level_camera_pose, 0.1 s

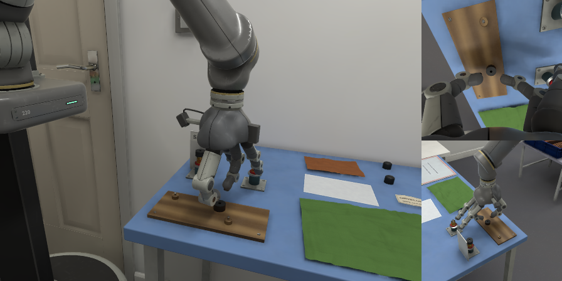R 32 283 495, 0 100 0, 51 0 86, 33, tips 0 -29 158, 30 124 157, 0 27 160, -30 124 157. Camera 326, 1 33 94, 100 -4 0
R508571374500600500551500586033t500500500i500500500m500500500r500500500

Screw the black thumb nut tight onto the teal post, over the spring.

R508573374500600500551500586033m500499500
